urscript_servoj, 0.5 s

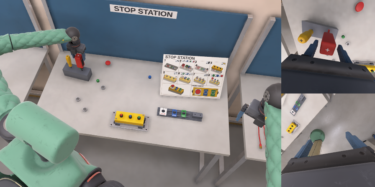R joints 129 75 -97 106 -71 116 -145, 605 -532 650, 0 0 -100, 0 -100 0, 110. L joints 92 77 -104 105 -93 78 -132, 685 562 209, 0 0 -100, 35 -94 0, 64. Torso joints 839. Base. Camera 1 -429 1525, 45 31 -84, 59 -80 2
servoj([2.2445, 1.3120, -1.6964, 1.8527, -1.2424, 2.0183, -2.5360]) # right
rq_move(0) # right
servoj([1.6021, 1.3398, -1.8105, 1.8263, -1.6162, 1.3615, -2.2967]) # left
rq_move(107) # left
set_torso([0.839])
set_base([0.000, 0.000, 0.0000])

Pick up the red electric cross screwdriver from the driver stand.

servoj([2.2434, 1.3157, -1.6971, 1.8578, -1.2436, 2.0158, -2.5352]) # right
servoj([1.5444, 1.3172, -1.8500, 1.8013, -1.6498, 1.2673, -2.2906]) # left
set_torso([0.842])
set_base([0.000, 0.000, -0.0001])
